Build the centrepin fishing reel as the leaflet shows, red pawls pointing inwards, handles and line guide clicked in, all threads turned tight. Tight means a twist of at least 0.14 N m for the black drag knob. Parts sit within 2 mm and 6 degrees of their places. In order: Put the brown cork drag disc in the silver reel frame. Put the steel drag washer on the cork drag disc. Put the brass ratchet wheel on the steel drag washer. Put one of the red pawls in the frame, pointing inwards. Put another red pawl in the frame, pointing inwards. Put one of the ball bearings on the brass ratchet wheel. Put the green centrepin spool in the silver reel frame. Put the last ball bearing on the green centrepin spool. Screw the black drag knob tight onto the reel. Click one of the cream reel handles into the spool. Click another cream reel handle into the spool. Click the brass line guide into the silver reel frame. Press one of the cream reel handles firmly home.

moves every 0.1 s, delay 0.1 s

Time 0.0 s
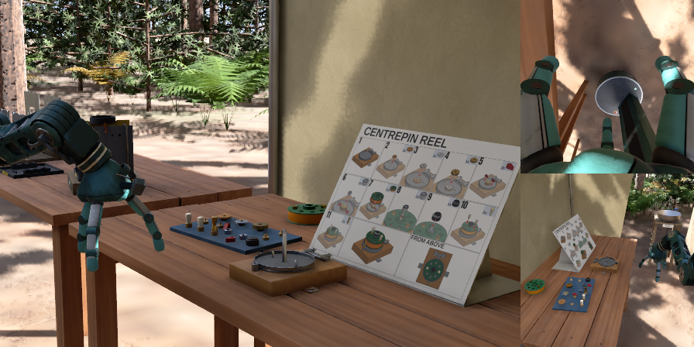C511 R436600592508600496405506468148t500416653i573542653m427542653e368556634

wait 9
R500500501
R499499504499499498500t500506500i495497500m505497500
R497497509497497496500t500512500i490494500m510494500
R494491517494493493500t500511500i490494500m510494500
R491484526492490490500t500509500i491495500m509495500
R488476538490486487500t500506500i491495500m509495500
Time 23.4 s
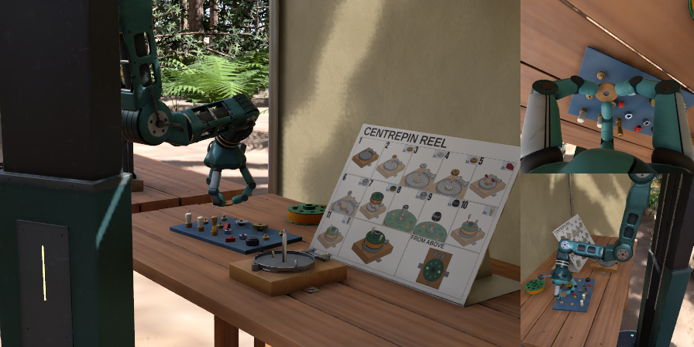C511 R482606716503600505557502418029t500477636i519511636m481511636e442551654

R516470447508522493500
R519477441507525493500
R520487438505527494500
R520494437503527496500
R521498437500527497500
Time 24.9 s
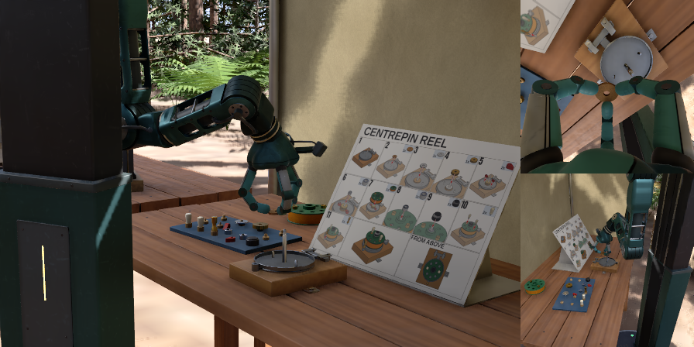C511 R511591624508600499433504426029t500477636i519511636m481511636e439551644

R506500483500508505500
R503499492
R501500497500501501500
R500500500
hold
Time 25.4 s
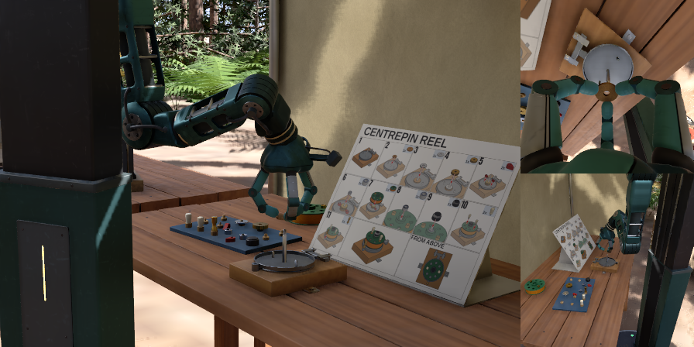C511 R513591615500600500424500435029t500477636i519511636m481511636e447550639

hold
R500500500
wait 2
R499507499
R499514498
R499517498
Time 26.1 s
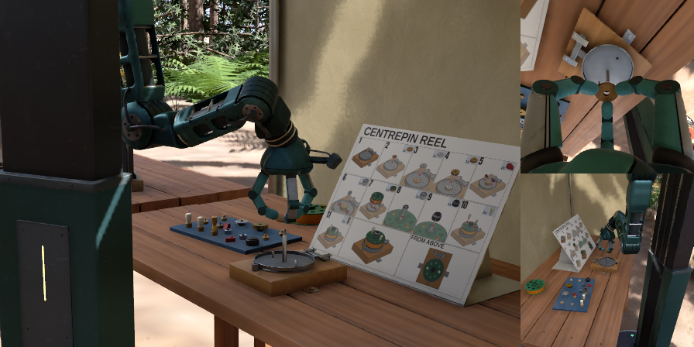C511 R513593615500600500424500435029t500477636i519511636m481511636e446550639

R500519499
R500523500
R500527501
R500529500
R500528500
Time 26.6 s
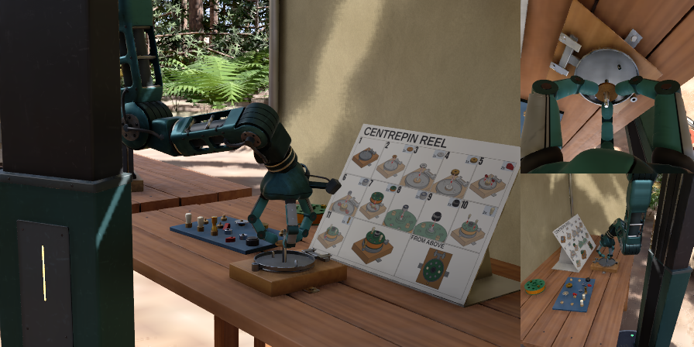C511 R513605615499600500424500435029t500477636i519511636m481511636e445551640

R500519500
R500508500
R500502500m510493494
hold
Rm510493493
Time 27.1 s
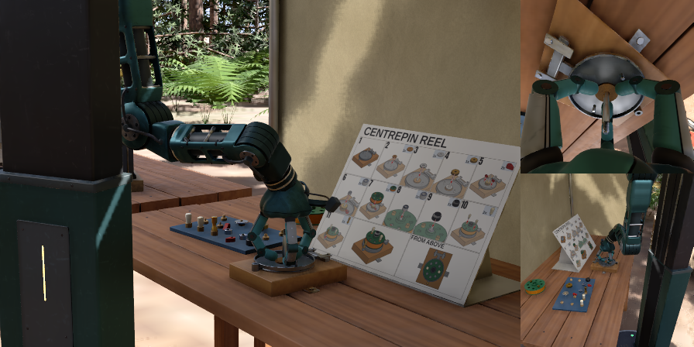C511 R513612615500600500424500435029t500477636i519511636m481511636e445551640

Rm510493493
Rt500505497i492495495m508494495
R500499500t500502499i497498499m503498499
R500496500t500499500i501500500m499500500
R500490500t500498500i501501500m499501500
R500484500t500497500i502501500m498501500
R500479500t500495500i505503500m495503500
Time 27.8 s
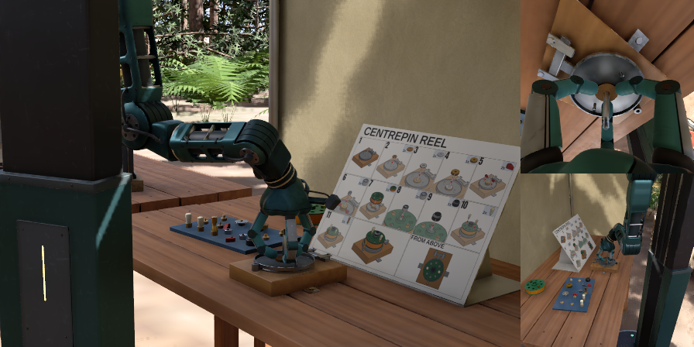C511 R513611615500600500424500435029t500476636i519511636m480511637e445551640

R500475501t500491501i509505501m491505501
R499474502500499499500t500493501
R498476505500498498500t500496501m495503501
R496483513499495496500
R494490522498491494500
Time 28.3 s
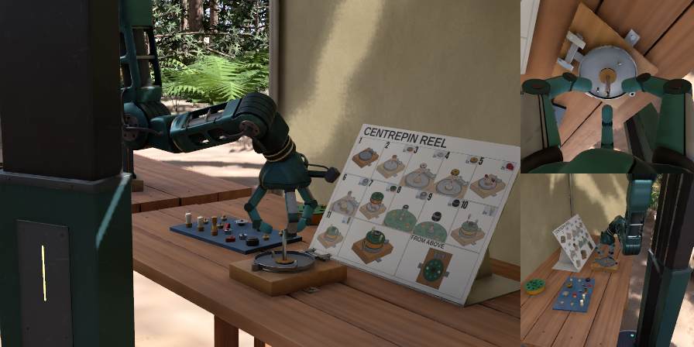C511 R513598616502600500425501434049t500467637i528516637m472516638e444551640

R490496534497486492500
R488499544497482490500
R485500554498477489500
R484500560499475490500
R483500562500474493500
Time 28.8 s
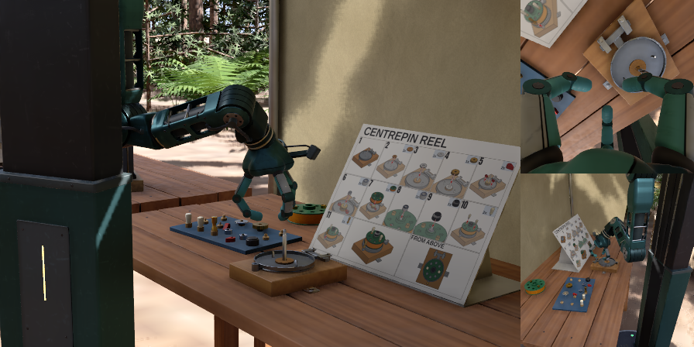C511 R508595635518598498447507416050t500467638i528516637m471517638e430551649

R484500562500473495500
R484501562500473498500
R485501563500473501500
R485502564500473503500
R486504564499473505500
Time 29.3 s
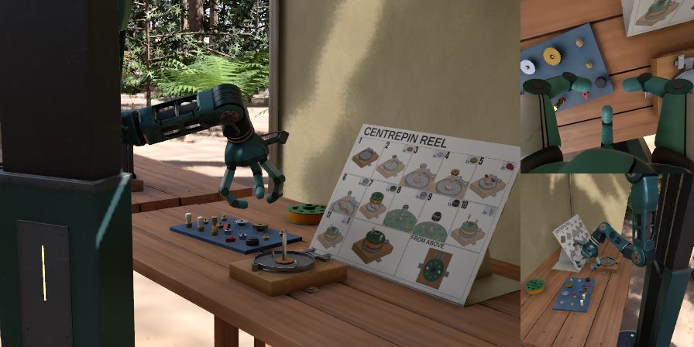C511 R500595669524597506493508401050t500467638i528516637m471517638e420550647

R486511562496474508500
R488517558494475510500
R490522551494479510500
R492524541494483509500
R494523529495489506500
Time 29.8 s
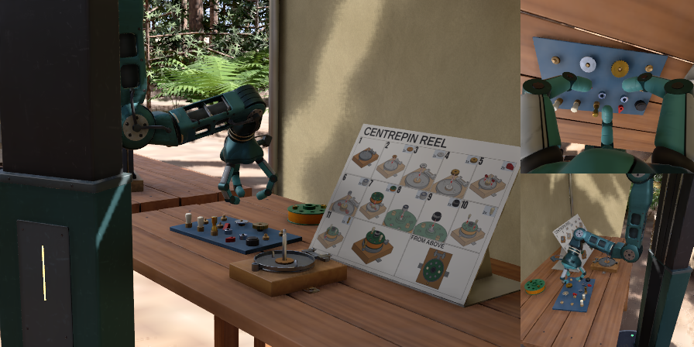C511 R493602700507600505537502407050t500467638i528516637m471517638e438552649

R496520519496493504500
R498513509498496503500
R499507503
R500503500501500500500
hold
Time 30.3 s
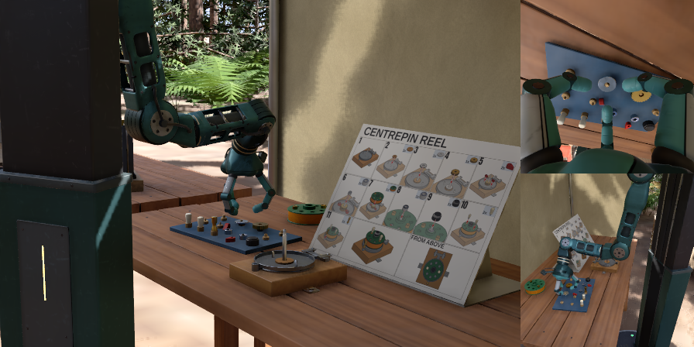C511 R491611709500600499549500413050t500467638i528516637m471517638e446550655

hold
hold
hold
R500505500t500505499i496498499m504498499
R499510500
R499512500m504498499
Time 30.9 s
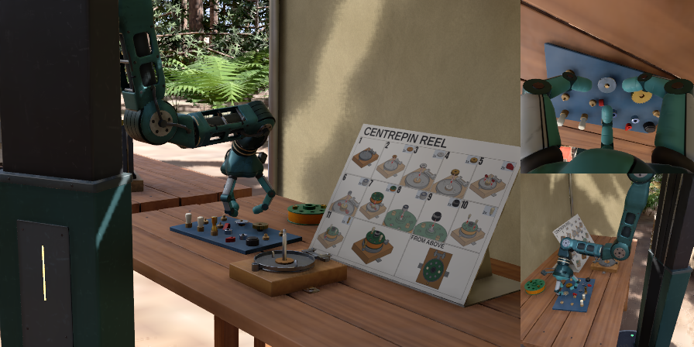C511 R491612709500600500549500413048t500468638i528516637m472516638e446550655

R500511500i495497499m504498499
R500508500t500506500i496497500m505497500
R500504500t500506500i496498500m505497500
R500502500i496498500m505497500
Rt500503500i496498500m505497500
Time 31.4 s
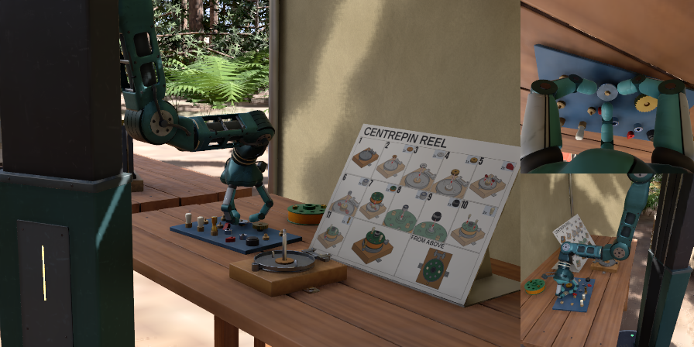C511 R491617709500600500549500413033t500476637i522512636m478512637e446550655

R500500500t500503500i496498500m505497500
Rt500503500i496498500m505497500
Rt500501500i501500500m500500499
R500501500t500502497i496498497m505497496
Ri495497497
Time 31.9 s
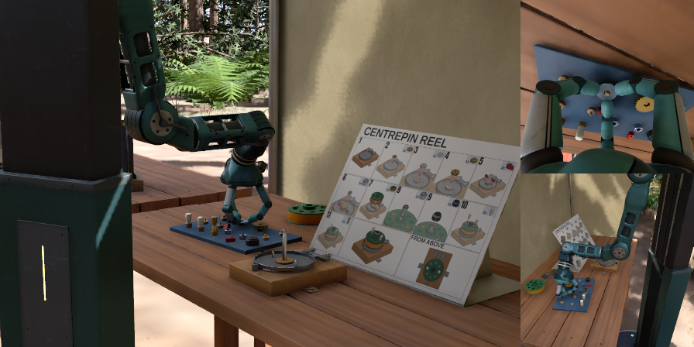C511 R491617709500600500549500413025t500479637i519511637m483510638e446550655

R500501500t500503498i494496497m506496497
R500500500t500504498m507496496
R500497500i493496496m508496496
R500490498500501500500t500505497i492495495m508495495
R501482495501502499500t500506497i491495495m509495495
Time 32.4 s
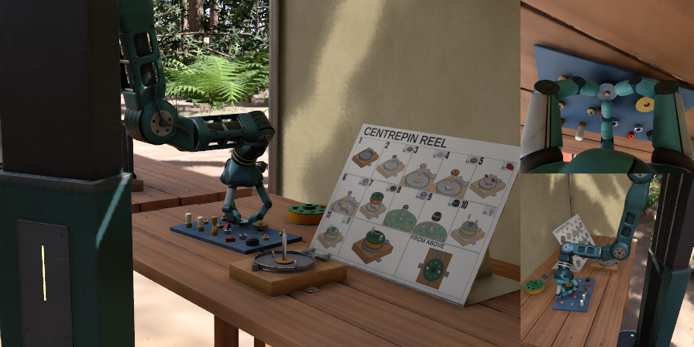C511 R491616709500600500549500413025t500479636i518511637m483510637e446550655

R503474487503505497500
R505467478505510495500i490494494m510494494
R507464466506515493500t500507496i489494493m511494493
R510464457507519492500i489493492m512493492
R512470447507523492500
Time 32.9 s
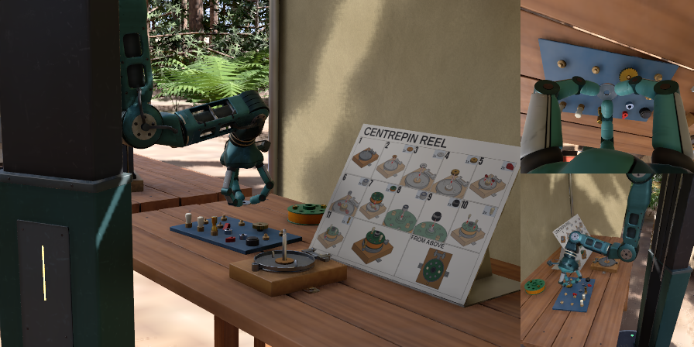C511 R493602700507600506536503407025t500479636i518511637m483510637e437552648

R515478441506527492500
R516487438504529494500
R516494437502529496500
R517499436500529498500
R518500436499529500500
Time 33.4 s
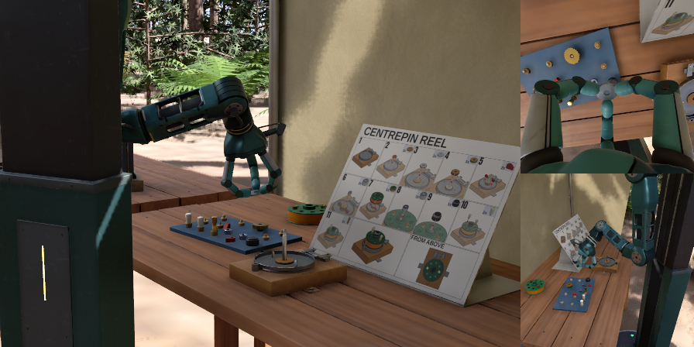C511 R500591669523597509490512401025t500479636i518511637m483510637e421551647

R518500436499529503500
R518501436500529506500
R518501438501528508500
R517500441501527510500
R515500449502523511500
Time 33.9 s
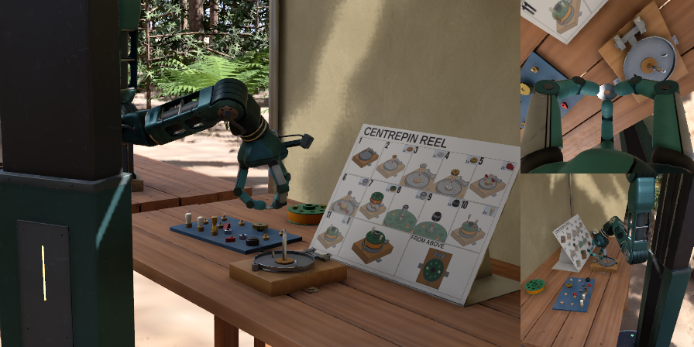C511 R508591636518598499442510419025t500479636i518511637m483510637e430551649

R512500459502518511500
R509500470501513509500
R505500481501509506500
R502500491
R501499497
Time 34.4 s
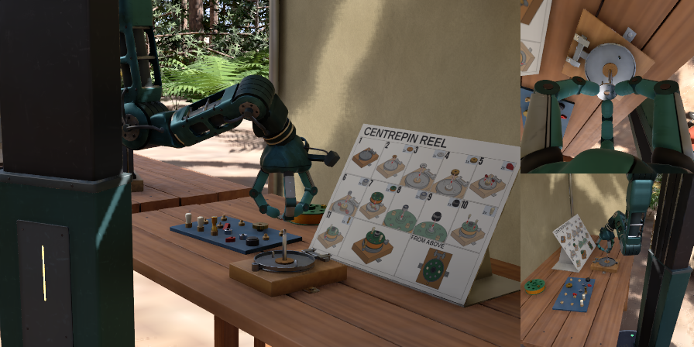C511 R513592616501600500419501441025t500479636i518511637m483510637e445551640

R500500500499500500500
R500500500
hold
hold
hold
hold
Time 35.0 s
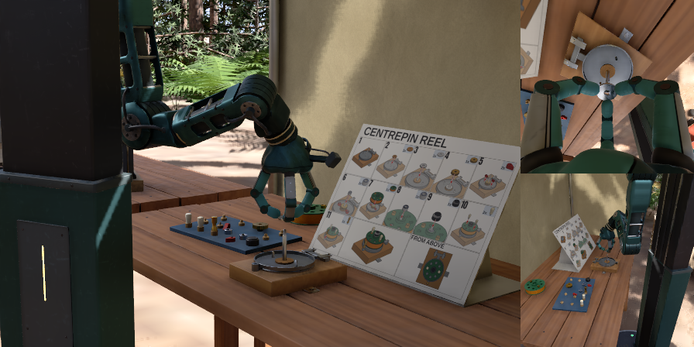C511 R514591615500600500418500442025t500479636i518511637m483510637e446551640

R498507500
R497514500
R498518500
R500519500
R500523500
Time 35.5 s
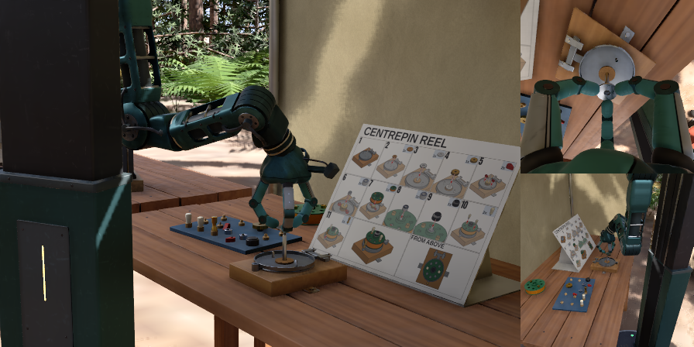C511 R513597615500600500418500442025t500479636i518511637m483510637e444551640

R500527500i488492491
R500527500
R500524500
R500516500
R500507500
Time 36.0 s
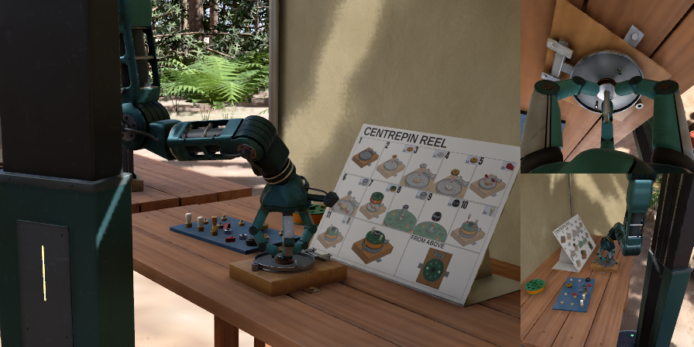C511 R513611615500600500419500442025t500479637i518511637m483510637e443551641

hold
hold
R500499500t500506497i491494494m509494494
R500498500t500502499i497498498m503498498
R500497500t500499500i501500500m499500500
R500496500t500498500i501501500m499501500
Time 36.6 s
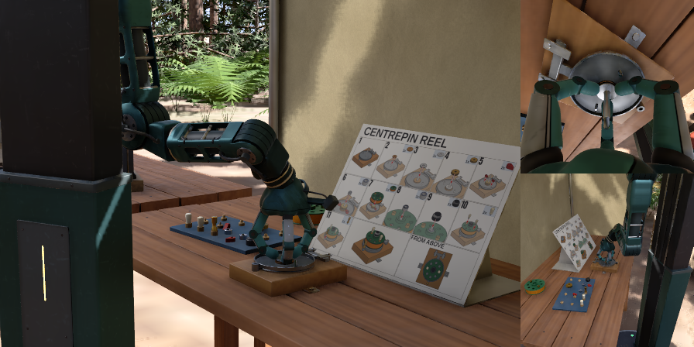C511 R513611615500600500419500442025t500479637i518511637m483510637e443551641

R500492500t500497500i502501500m498501500
R500486501t500495500i504503500m494503500
R500482501t500491500i509505500m490506500
R500481500
R499488500i505503500
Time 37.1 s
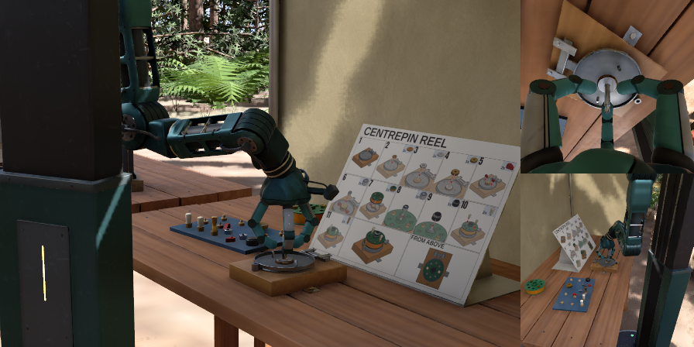C511 R513605615500600500419500442036t500473637i522513637m478513637e443551641

hold
R500500500m500500499
hold
hold
hold
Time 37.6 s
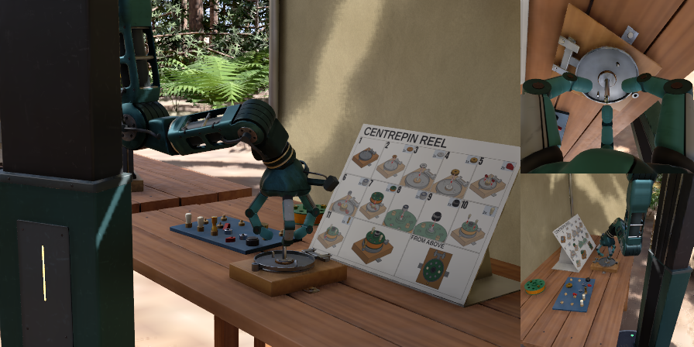C511 R513602615500600500419500442047t500468637i527516637m473516636e443551641

Rt500499502i502501502m498501502
Rt500488510i511507510m489507510
Rt500469517i528516517m472516517
Rt500458514i537521514m463521514
Rt500461505i533519505m467519506
Ri521512499m479512500
hold
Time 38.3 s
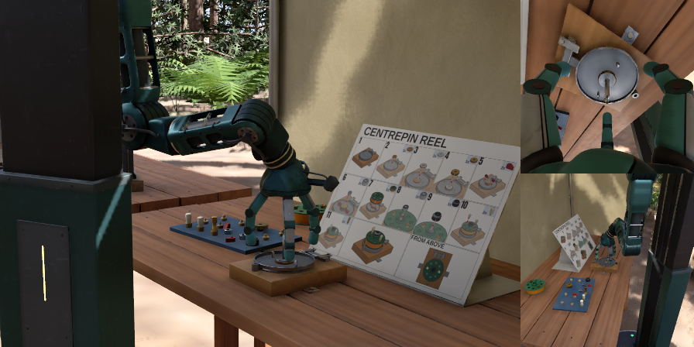C511 R513602615500600500419500442131t500426654i563537654m437537654e443551641

Rm497502499
hold
R500499500t500504500i498499500m502499500
R500496500t500514500i493496500m506496500
R500492500i489494500m510494500
